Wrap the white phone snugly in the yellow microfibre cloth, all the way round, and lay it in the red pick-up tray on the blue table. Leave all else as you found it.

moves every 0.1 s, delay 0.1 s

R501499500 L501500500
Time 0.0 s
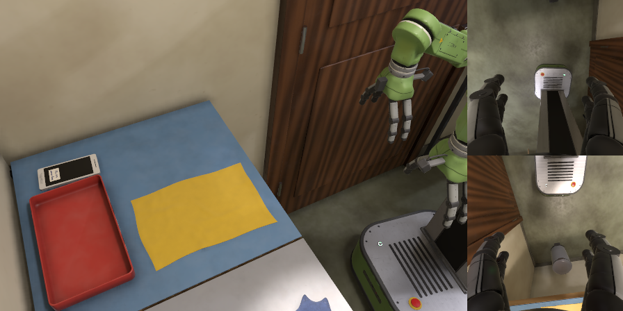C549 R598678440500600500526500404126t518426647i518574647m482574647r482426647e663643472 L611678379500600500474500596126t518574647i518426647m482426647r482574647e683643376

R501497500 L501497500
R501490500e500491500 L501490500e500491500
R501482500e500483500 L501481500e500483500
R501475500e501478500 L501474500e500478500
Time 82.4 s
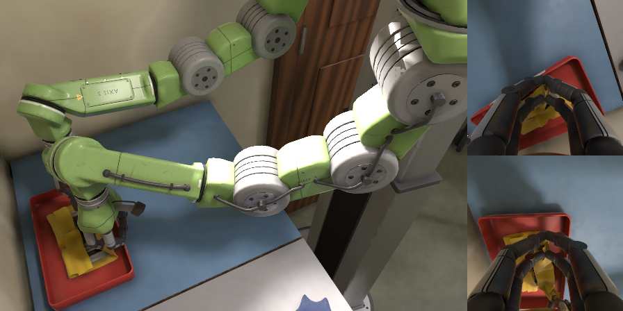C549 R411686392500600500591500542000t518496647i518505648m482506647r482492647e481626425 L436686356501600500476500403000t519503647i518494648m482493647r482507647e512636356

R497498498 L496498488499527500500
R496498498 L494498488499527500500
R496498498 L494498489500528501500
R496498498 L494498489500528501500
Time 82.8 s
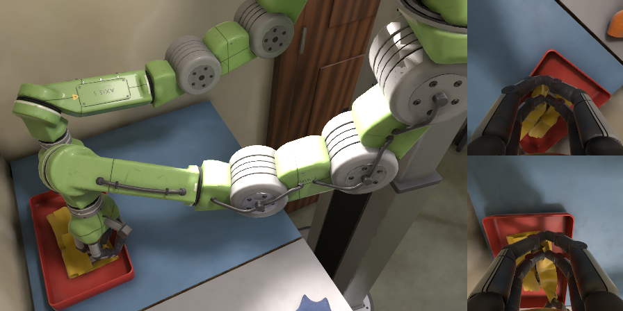C549 R410686391500600500591500542000t518496647i518505648m482506647r482492647e480625425 L434686352501600499445500416000t519503647i518494648m482493647r482507647e510634355

R496498498 L494499488500527500500
R496498498 L494498488500526500500
R497498499 L496498491500522500500
R498498499 L497498493500517501500
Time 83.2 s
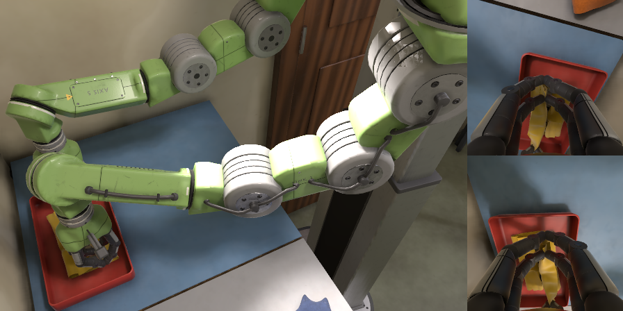C549 R407686390500600500591500542000t518496647i518505648m482506647r482492647e477623424 L431686347501600500415501447000t519503647i518494648m482493647r482507647e507630352

L499499496500510501500
hold
hold
R501499501
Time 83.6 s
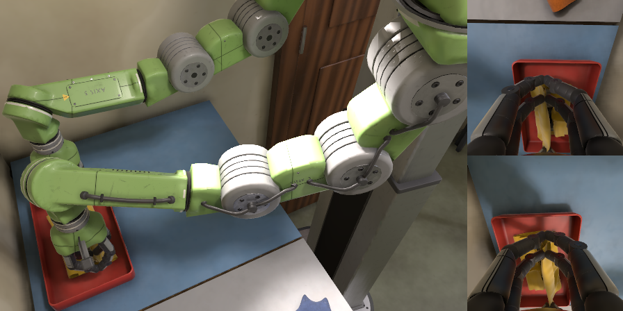C549 R407685389500600500591500542000t518496647i518505648m482506647r482492647e477622423 L430685345500600500409500458000t519503647i518494648m482493647r482507647e507630352

hold
hold
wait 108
R496499498499500503500 L497498498499500502500
R491498496498500506500 L492498496497499505500
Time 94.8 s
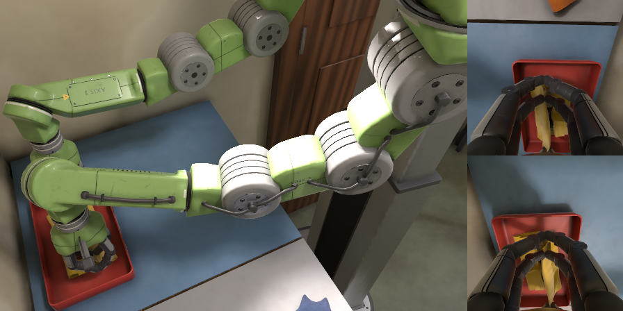C549 R406685389500600500591500542000t518496647i518505648m482506647r482492647e477622423 L430685345500600500409500458000t519503647i518494648m482493647r482507647e507630352

R489498495497500507500 L490498495497499507500
R489499495497500506500 L490499496497500507500
R490500495497500506500 L491500496497500506500
R491500495497500506500 L492500496497500506500
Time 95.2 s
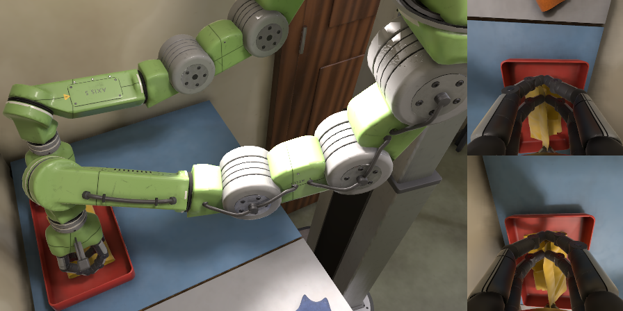C549 R401685387491600496590510542000t518496647i518505648m482506647r482492647e477623423 L425685343491600496410490457000t519503647i518494648m482493647r482507647e507632352

R492501496497500506500 L493501496497500506500
R492500496497500506500 L493502496497500506500
R492501496497500506500 L493501496497500505500
R493501496497500505500 L494500496498500505500
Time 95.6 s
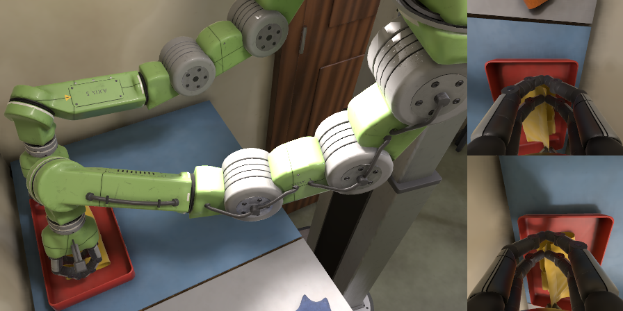C549 R397686385483598492589518542000t518496647i518505648m482506647r482492647e477625424 L421686341483598492411481458000t519503647i518494648m482493647r482507647e508634352

R496500498 L496500498
hold
R501499500500500501500
hold
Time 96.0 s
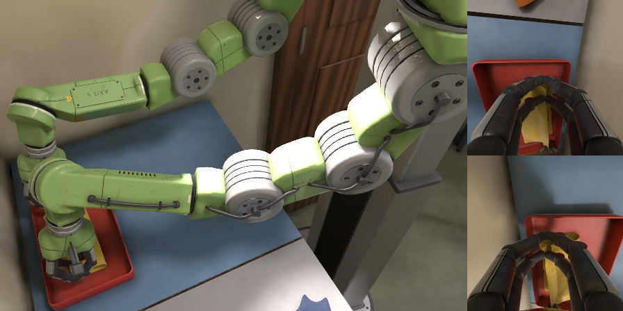C549 R395686384480597491588522541000t518496647i518505648m482506647r482492647e478626424 L419686340480598491412478458000t519503647i518494648m482493647r482507647e508634352

hold
hold
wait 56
R501500501 L501500500
R500503500 L500503499
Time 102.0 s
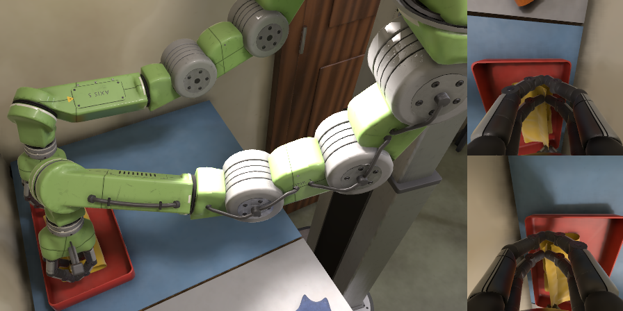C549 R395686384479597491588523541000t518496647i518505648m482506647r482492647e478626424 L419686340480598491412478458000t519503647i518494648m482493647r482507647e508634352

R499506499500500499500 L498507498
R498508499 L496508497
R498509499501500499500 L496509497500500499500
R498509499 L496508498
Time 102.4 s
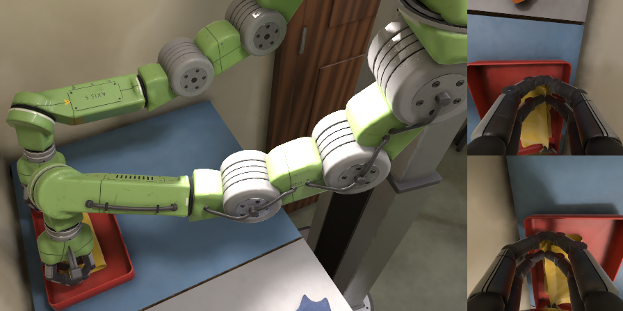C549 R394689384480598491588522541000t518496647i518505648m482506647r482492647e476625423 L417689339480598491412478458000t519503647i518494648m482493647r482507647e507634352

R499507499t500527483m500462473r500539473 L497508498t500473483i500540472m500538474r500462474
Rt500517489i500471481m500473483r500528483 L499504499t500483489i500529481m500527483r500472483
Rt500498497i500496494m500496495r500505495 Lt500503497i500505494m500505495r500495495
Rt501484500i500515498m500514499r500488499 Lt500517499i500487498m500487499r500513499
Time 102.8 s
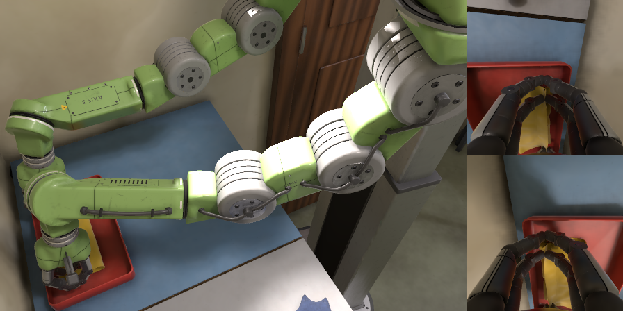C549 R393692383481598492589521541000t518495647i518505648m482506647r482492647e475624422 L416692339481598491412479458000t519503647i518494648m482493647r482507647e505633351

Rt501484500i500517499m500517499r500485499 Lt500518500i500484500m500485500r500516500
Rt500487501m500519501r500483501 L501499500m500483501r500518501
Ri500509501m500509501r500492501 Lt500506501m500492501r500509501
Rm500502501 Lr500502500
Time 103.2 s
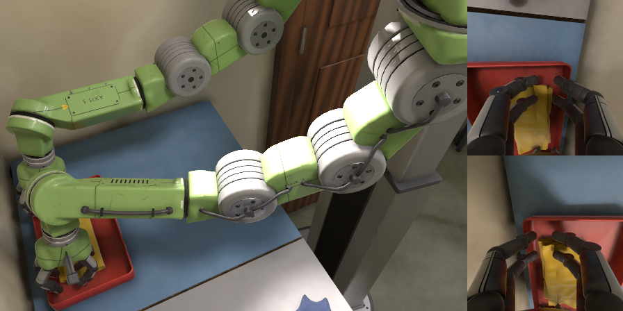C549 R393692383481598492589521541025t519479646i518520646m482523646r482478646e475624422 L416692339481598491412479458026t519521646i518480647m482478646r482522646e505633352

Rr500501500 Lm500501500
hold
Rr500501500 Lr500499500
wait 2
R501494500 L501494500
R502488501 L502488500
